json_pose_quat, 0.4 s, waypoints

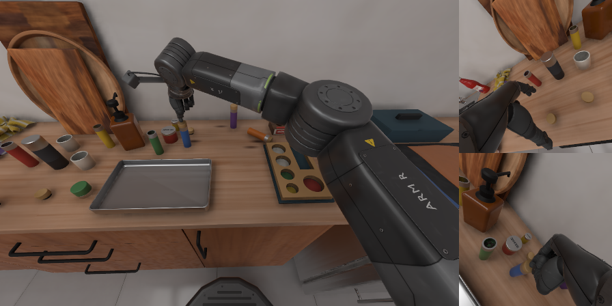R 600 168 123, 1 1 -100, 93 37 1, 0, tips 21 44 80, 18 46 124, 6 44 74, -10 40 66, -22 39 60. L 345 653 109, 0 0 -100, -97 -25 1, 96, tips 15 12 123, 24 -105 124, 6 -106 125, -10 -40 67, -21 -39 60. Base. Head 0 37. Camera 143 4 411, 71 0 -70, 0 -100 0
{"right": {"position": [0.600, 0.168, 0.123], "rotation": [0.001, 0.560, 0.828, 0.006], "gripper": 0.000, "thumb": [0.021, 0.044, 0.080], "index": [0.018, 0.046, 0.124], "middle": [0.006, 0.044, 0.074], "ring": [-0.010, 0.040, 0.066], "little": [-0.022, 0.039, 0.060]}, "left": {"position": [0.345, 0.653, 0.109], "rotation": [0.003, 0.792, -0.611, 0.000], "gripper": 0.096, "thumb": [0.015, 0.012, 0.123], "index": [0.024, -0.105, 0.124], "middle": [0.006, -0.106, 0.125], "ring": [-0.010, -0.040, 0.067], "little": [-0.021, -0.039, 0.060]}, "base": [0.000, 0.000, 0.000], "head": [0.000, 0.650]}

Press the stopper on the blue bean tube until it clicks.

{"right": {"position": [0.599, 0.168, 0.112], "rotation": [0.000, 0.560, 0.829, 0.000], "index": [0.017, 0.050, 0.125], "middle": [0.006, 0.043, 0.075]}, "left": {"rotation": [0.004, 0.792, -0.611, -0.001], "index": [0.024, -0.106, 0.124], "middle": [0.005, -0.106, 0.125]}}
